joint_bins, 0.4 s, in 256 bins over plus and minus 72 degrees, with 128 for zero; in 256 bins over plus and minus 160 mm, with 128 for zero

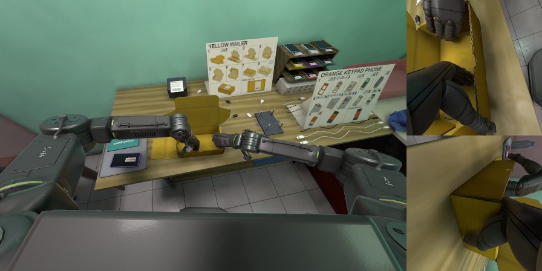R joints 49 48 -88 110 28 -26 -31, 477 -79 23, 70 2 -72, -14 99 -10, 9, tips 13 28 105, 17 51 105, 4 49 105, -11 50 102, -23 48 92. L joints 67 35 -96 109 59 -68 28, 398 71 33, -27 33 -90, -57 71 43, 80, tips 13 7 103, 17 -90 104, 4 -80 107, -10 -90 102, -24 -88 86. Torso joints 753. Base. Head 1 57. Camera 121 0 610, 54 1 -84, 1 -100 0

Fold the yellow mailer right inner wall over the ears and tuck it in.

128 128 128 128 128 128 128 21 128 129 127 128 128 128 128 128 128 128 128 128 128 129 128 128 128 128 128 128 128 128 255 128 128 128 128 129 128 127 114 125 128 128 128 128 128 128 128 128 128 128 128 128
